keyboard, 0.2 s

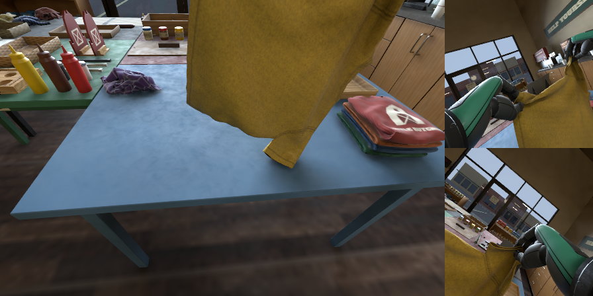R 286 -42 415, -14 69 71, -15 -72 67, 0, tips 15 43 122, 21 56 125, 4 54 124, -13 51 121, -28 52 109. L -5 -22 336, 46 69 56, -19 69 -70, 0, tips 14 -45 122, 22 -53 126, 4 -54 124, -13 -49 122, -27 -51 109. Base. Head -6 30. Camera 379, 2 71 71, 100 -3 0

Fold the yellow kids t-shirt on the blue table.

R> a5 f12 w17 k1 L> a5 f12 w17 j1
